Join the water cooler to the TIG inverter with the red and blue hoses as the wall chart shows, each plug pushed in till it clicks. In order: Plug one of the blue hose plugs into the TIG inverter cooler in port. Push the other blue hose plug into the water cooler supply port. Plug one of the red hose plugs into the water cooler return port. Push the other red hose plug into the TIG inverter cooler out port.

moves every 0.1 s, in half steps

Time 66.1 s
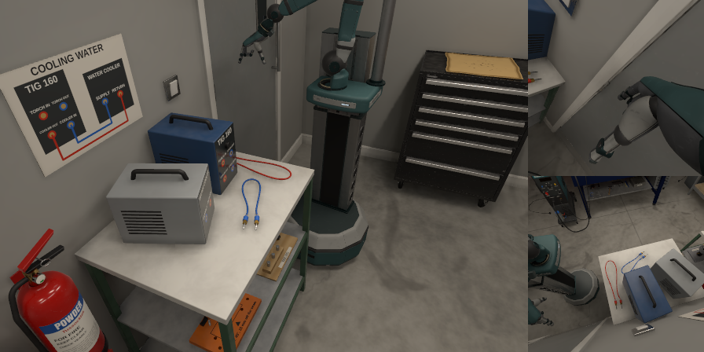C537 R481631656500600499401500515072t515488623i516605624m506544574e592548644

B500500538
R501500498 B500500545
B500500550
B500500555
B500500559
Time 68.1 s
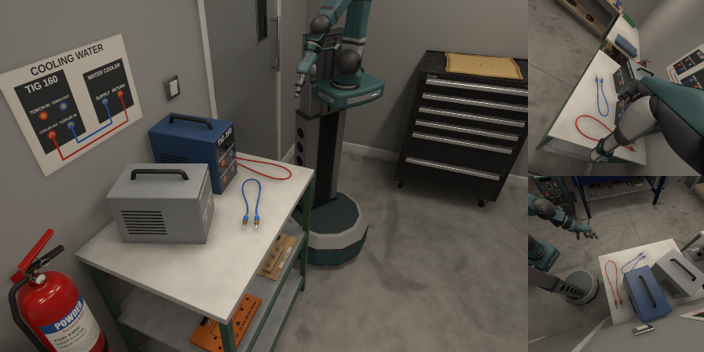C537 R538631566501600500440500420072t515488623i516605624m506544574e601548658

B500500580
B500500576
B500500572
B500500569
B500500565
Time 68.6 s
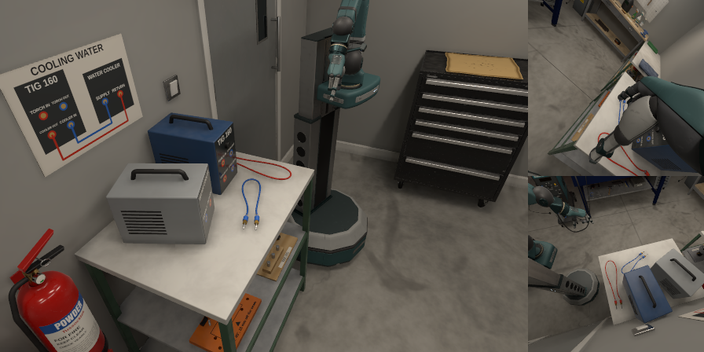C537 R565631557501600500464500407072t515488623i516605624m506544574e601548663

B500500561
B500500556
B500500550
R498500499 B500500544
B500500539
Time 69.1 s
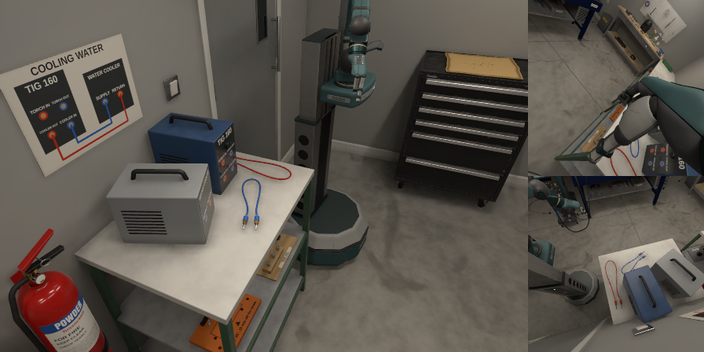C537 R585631556501600500483500402072t515488623i516605624m506544574e600548666

B500500533
B500500527
B500500520
B500500514
B500500507
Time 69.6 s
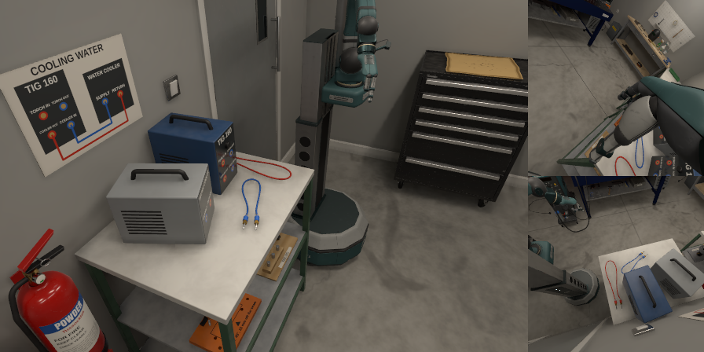C537 R593631556501600500491500400072t515488623i516605624m506544574e599548668

B502500500
B507500490
R501500498 B514500480
B522499469
R501500498 B529499459
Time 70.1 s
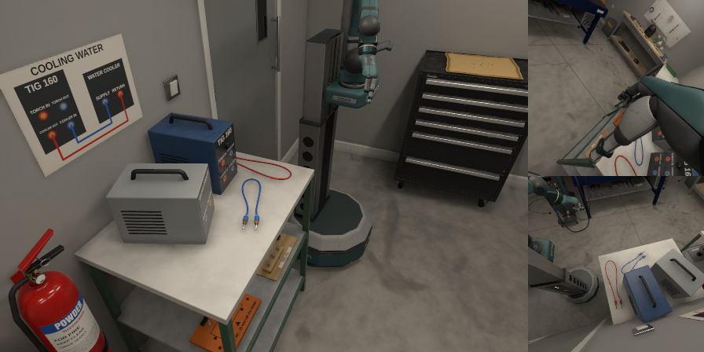C537 R592631552501600500484500401072t515488623i516605624m506544574e604548664

B536498451
B542498442
R501502498 B547497436
B551497430
R498500499 B554496425
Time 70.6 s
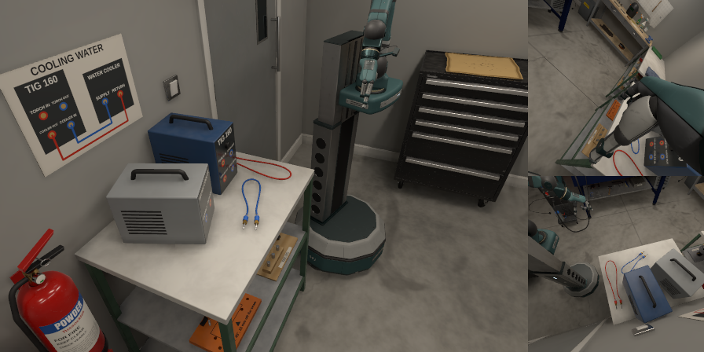C537 R588631540500600500462500408072t515488623i516605624m506544574e624548647

B556496422
B558496420
B559496420
B558495420
B557496423
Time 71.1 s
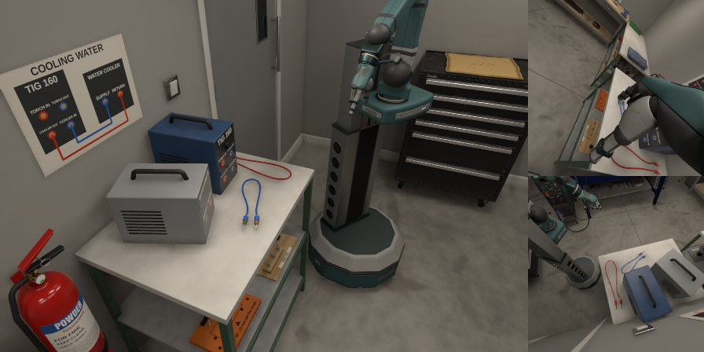C537 R577631526500600500435500424072t515488623i516605624m506544574e644548618

B554496429
B550496432
B545497437
B540497447
B534498455
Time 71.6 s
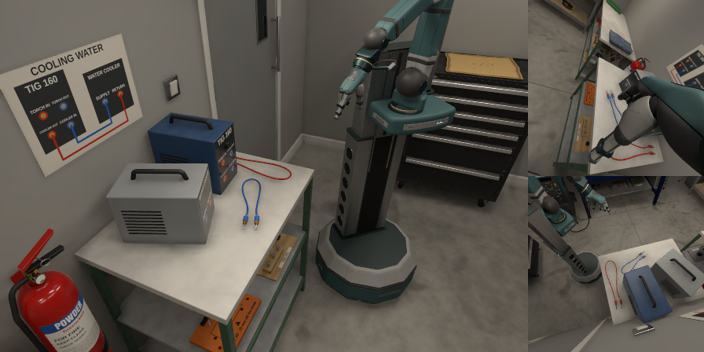C537 R567631518500600500419500441072t515488623i516605624m506544574e654548590

B527498464
R499500502 B520499474
B513499484
R502500501 B505499493
hold
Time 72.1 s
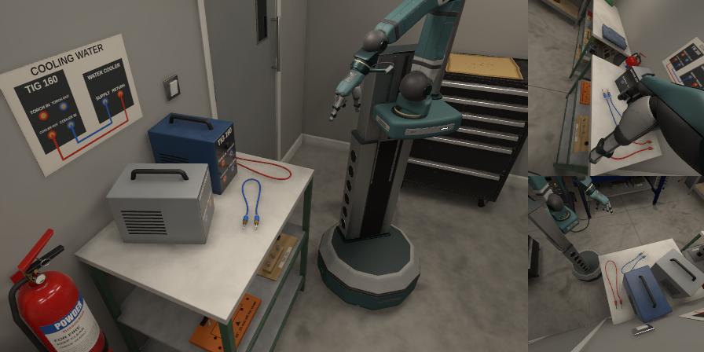C537 R564631515500600500416500446072t515488623i516605624m506544574e656548579

hold
hold
R499500497
hold
hold
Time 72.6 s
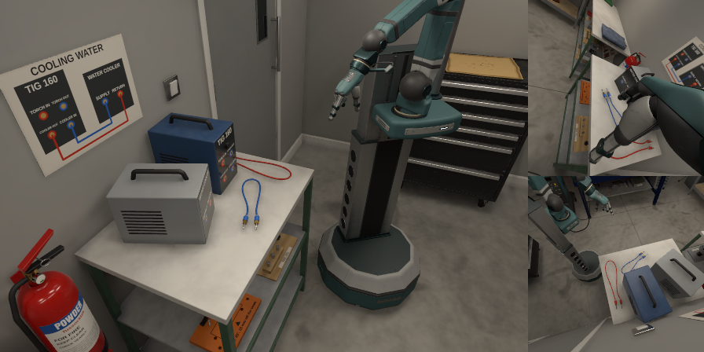C537 R564631516500600500416500446072t515488623i516605624m506544574e655548579

hold
hold
R483516490496506500500t500505501i499495501 B500500500
R462534481488514501500t500512501i499489501
R442554472482520501500t500513501i500487501
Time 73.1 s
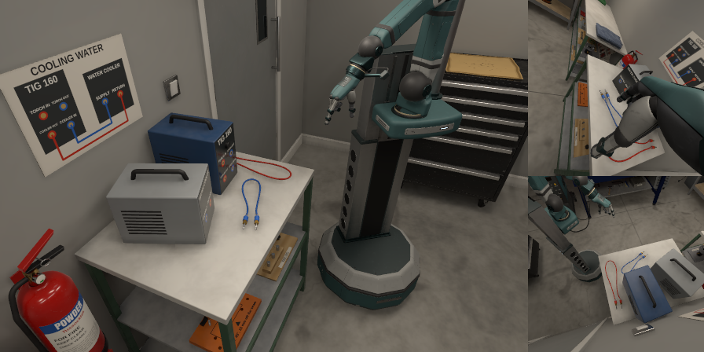C537 R560634513500600496413498451063t515493624i515599625m506544574e651547576

R430564466478524501500t500513500i500487500
R423570466477526503500t500512500i500487500
R420570469475526502500t500513500i500487500
R418570472475526502500t500513500i500487500
R417570476475526502500t500511500i500488500
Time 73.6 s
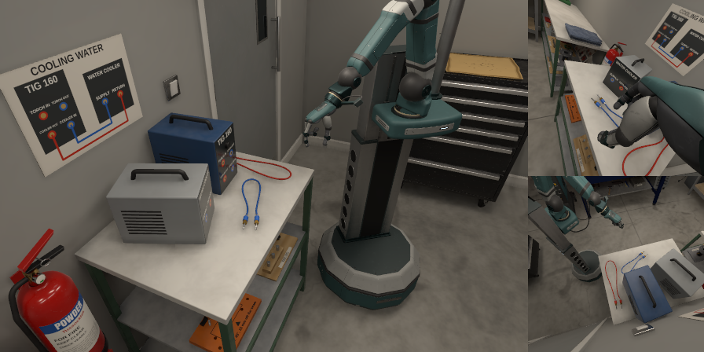C537 R540652504497597476404490473033t515513624i515578625m506544574e626549562

R415568479477526503500t500509500i500495500
R412568482477524503500t500498500
R411568484477524503500t500506499i501490499m500500499
R412566487477524503500t500503500i500497500m500500501
R411566489477522503500t501513498i501489498m500500499
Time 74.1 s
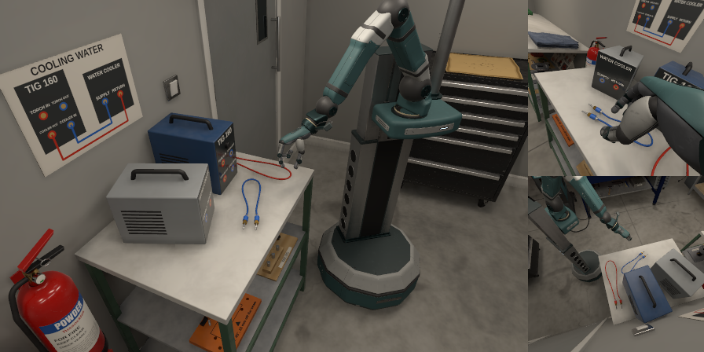C537 R514672497488589456401487500018t515523624i516568625m506544574e601561549

R412566487476522505500t500501500i500503500m500500501
R412568487474520504500
R412568487474520504500i499506501
R413568485474520504500
R417570485474518504500
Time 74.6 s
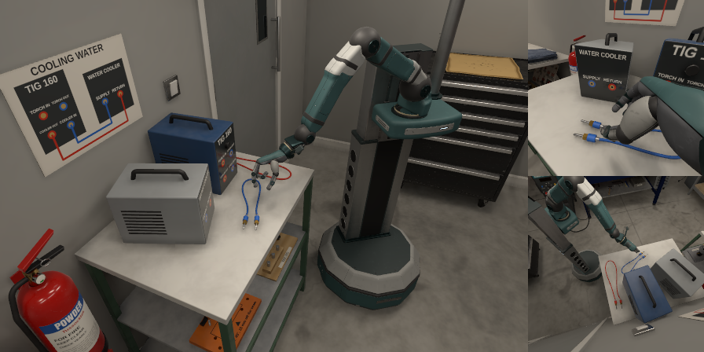C537 R491690491477577440403487521019t515523624i515571625m506544575e580582542

R428568485477516503500
R440562486481512503500
R461550489488508501500
R477538492493504501500
R491518496
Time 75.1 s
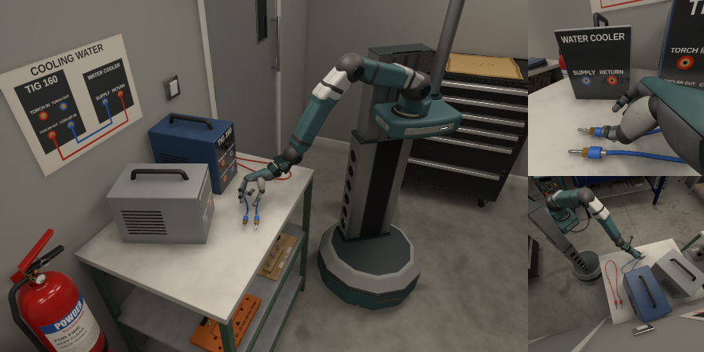C537 R480704487472569433405490529019t515523624i515571625m506544575e570601538

hold
R499498502
hold
R498502499
R496508500502500501500t500507499i500494499m500500499
R493516497502498501500t500501500i500499500
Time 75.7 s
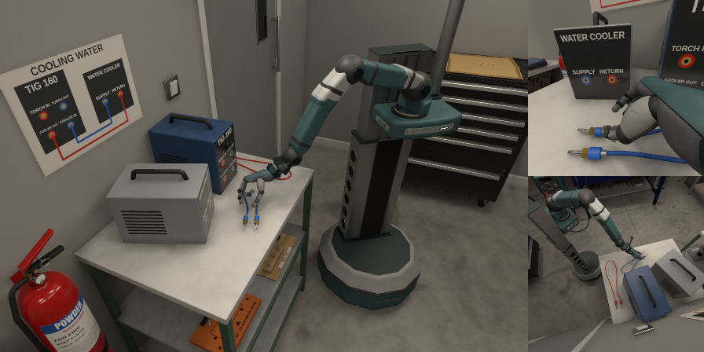C537 R479704487472569434405489529017t515524624i515570625m506544574e569603538

R492524488502498501500t501509498i501491498m500500498
R496530480502496501500t500499500i500501500m500500501
R497532477t500497501i500502501m500500501
R499532478500498500500
R498530484500498500500
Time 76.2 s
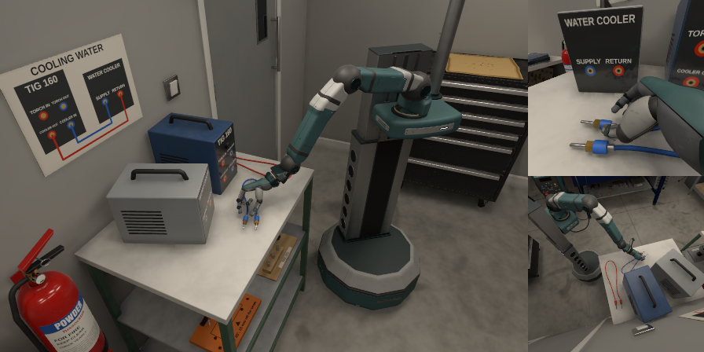C537 R478711483474570434404489526015t515526624i516568625m506544574e568611535

R500524491
R500516496
R500514500
hold
Rt497499500
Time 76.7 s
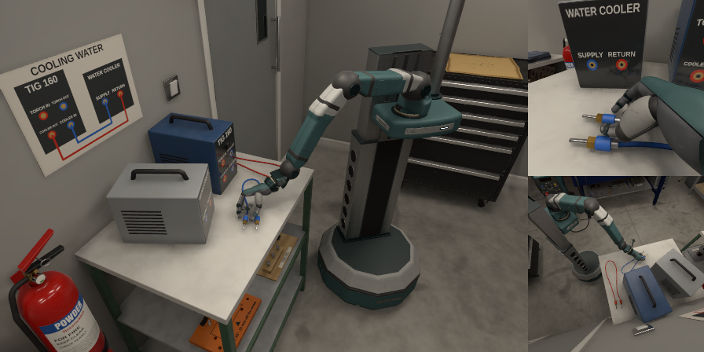C537 R477716481474570433404489526015t518526624i516569626m506544574e567615535

Rt496498500
hold
R502508501t495497500
R502512501t495496500
R499514502t494495500
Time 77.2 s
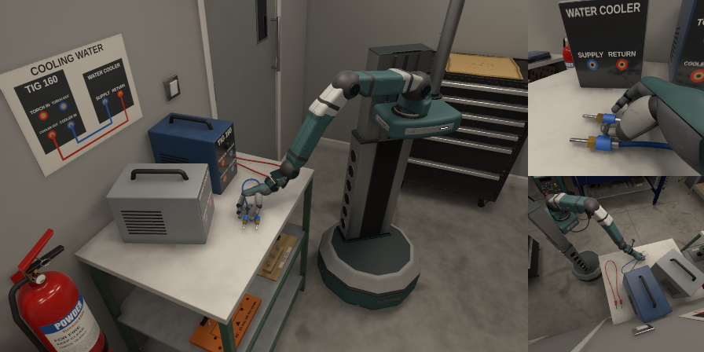C537 R478716481474570433404489526014t517527624i516569626m506544574e567615534

R499514502
R501514503t493494501
hold
Rt493494501
hold
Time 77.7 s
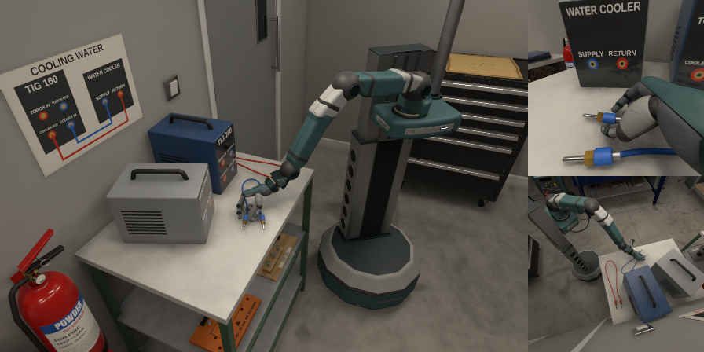C537 R478716481474570433404489526015t517527624i516569626m506544574e567615534

Rt493493500
R501506503
R501502503t495501501i499494500
Rt498502501i500494500
R501502503t499504500i500493499
Rt499506500i501493500
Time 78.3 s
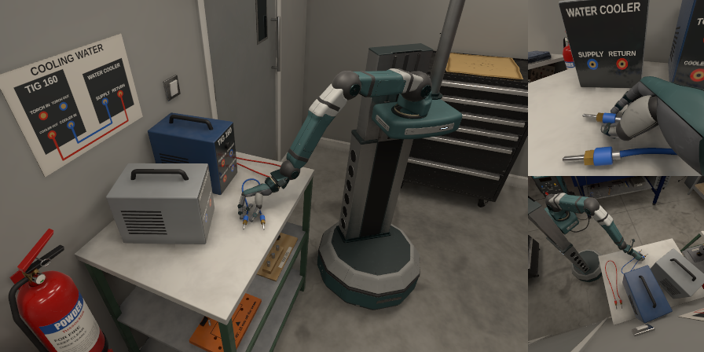C537 R478716481474570433404489526012t516527625i515564626m506544574e567615534

Rt499506500
Rt499503500i500499500
Rt500514495i502486495m500500499
Rt501527488i505473487m500500497
Rt502532485i506469484
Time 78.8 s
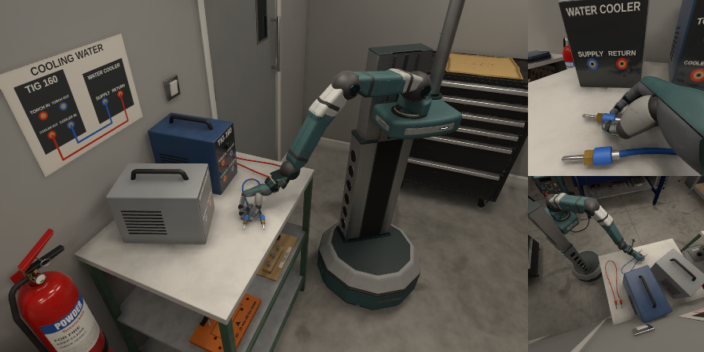C537 R478716481474570433404489526005t517532624i516560625m506544573e567615535

Rt501524490i505476489m500500497
Rt500516495i503484494m500500497
Rm500500497
Rm500500497
R500498500m500500497
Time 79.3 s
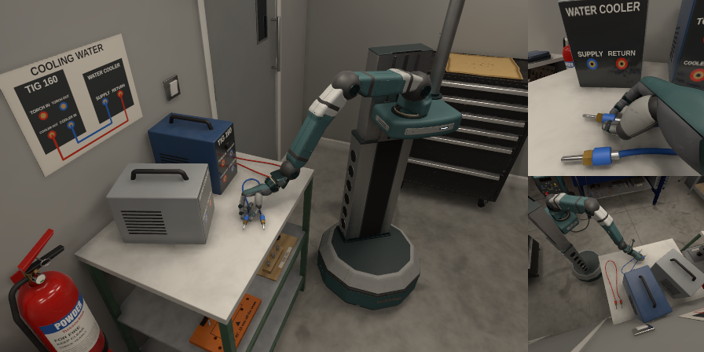C537 R478716481474570433404489526005t517531624i516559625m506544569e567615535

R501490503498502499500
R501480507495504498500m500500497
R500476515492508494500
R502480521490510489500m500500497
R504482526486514487500
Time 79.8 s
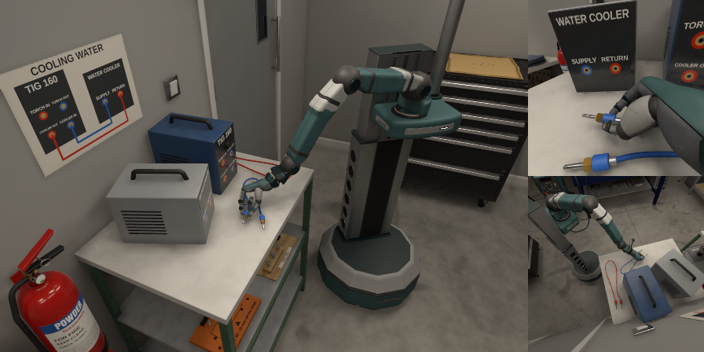C537 R478712484474567431405495531005t516531624i516559625m507544565e567610536

R504486530483518484500
R504486535481520483500
R504488539480522482500
R506492540480524482500
R506494540480524482500
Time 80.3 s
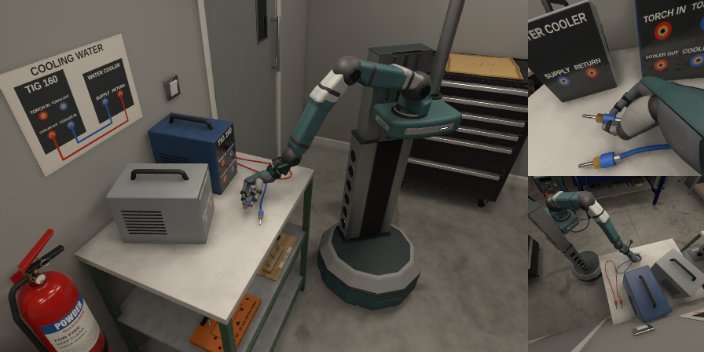C537 R479708493470559425413516547005t516531624i516559625m507544563e568603540

R504494539480524482500
R506496540480524482500
R506496540480526482500
R506498540480526482500
R506498540479526484500
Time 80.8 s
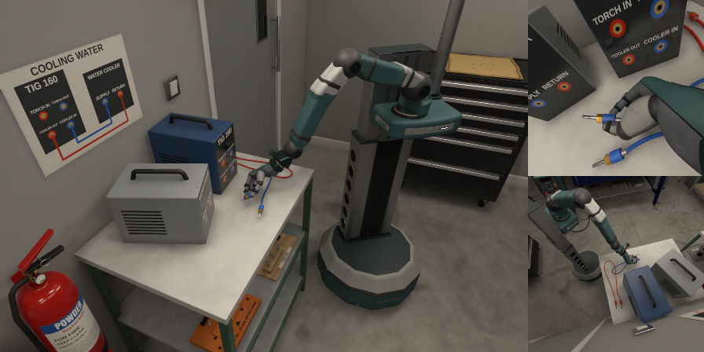C537 R480707504461549422431540560005t516531624i516559625m507544563e568598544

R506498540479526484500
R505498537481526485500
R504498539481526483500t503517494i502485494m500501499
R506500540481528483500
R507500538481528485500
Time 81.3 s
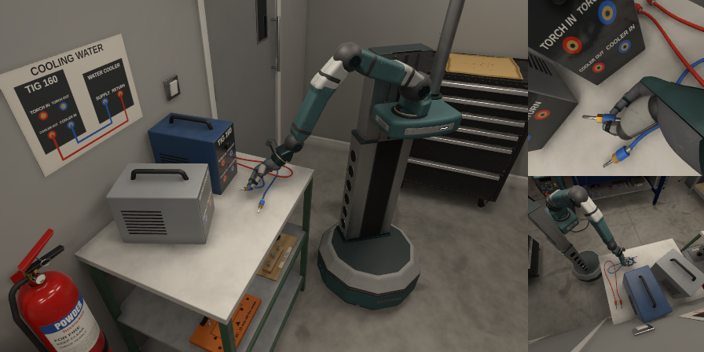C537 R481706514449541425454561565006t516531624i516559625m507545563e569595548

R505498537481528485500
R503498538482528486500
R504500539482528486500
R504498539482528487500
R503498538482530487500
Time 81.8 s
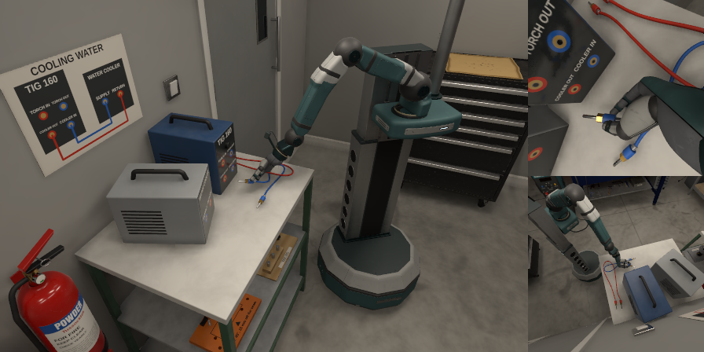C537 R482706523436536432478576562006t517532624i516560625m507545563e570591552

R503498538482530486500
R501500538482530486500
R499498537483530488500
R498498534485526489500
R495500531489522491500
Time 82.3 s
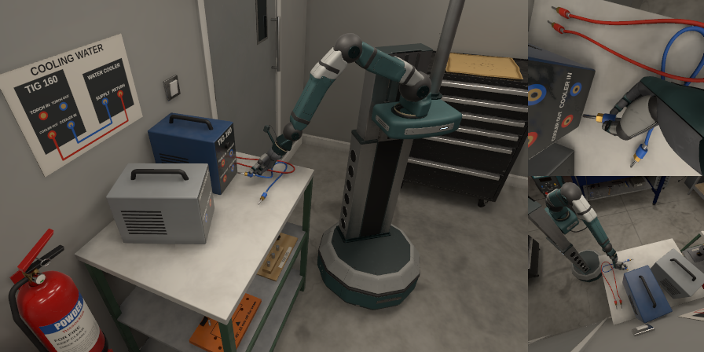C537 R482705535423535447505587550006t517532624i516559625m507545562e570589556

R493500525490518493500
R491500520492516494500
R488500517495512496500
R488500512497506497500
R493500506
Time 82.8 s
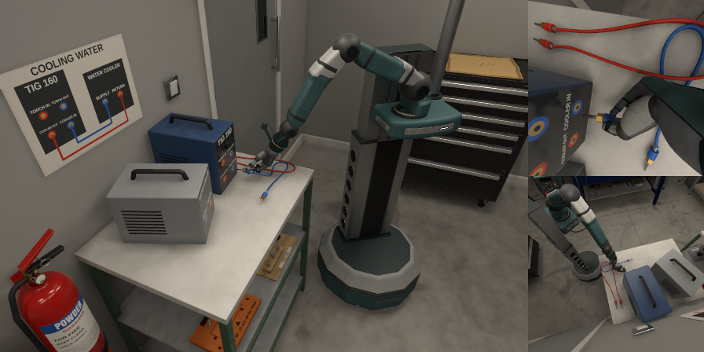C537 R479706540418535455515589543006t517532624i516559625m507545562e569590557

R499500502500502500500
hold
hold
R493506510
R487510518500504500500
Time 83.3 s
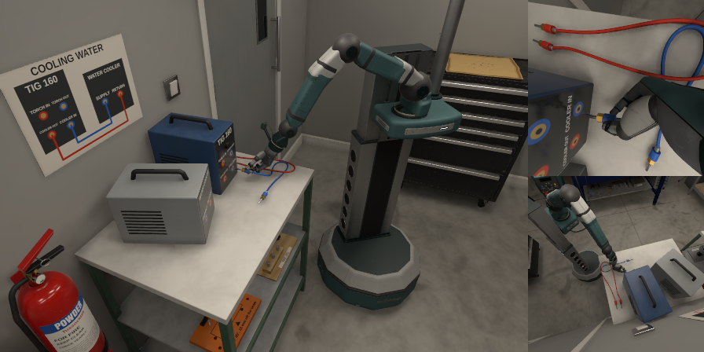C537 R478706541418535455515589543006t517532624i516559625m507545562e569591558

R492508514
hold
hold
hold
hold
R498500499
